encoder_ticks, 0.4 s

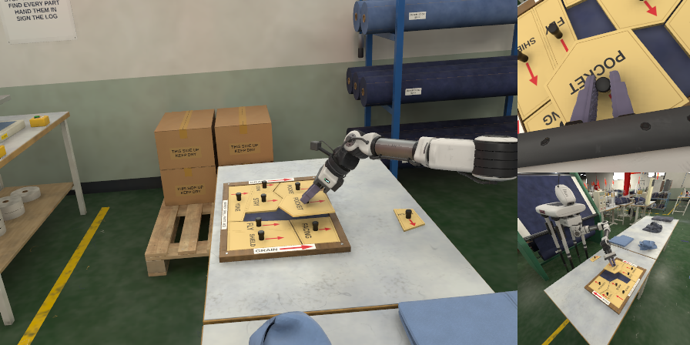R joints -43 102 96 103 112 52 -53, 877 -121 79, 63 -22 -74, -33 -94 0, 17. Torso joints 539. Base. Camera 1030 1120 647, -2 -93 -36, -100 4 -7
1556,3208,3138,3223,3324,2636,1446,17,539,0,0,2048

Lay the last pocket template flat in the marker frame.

1648,3185,3164,3186,3366,2637,1409,0,539,0,0,2048
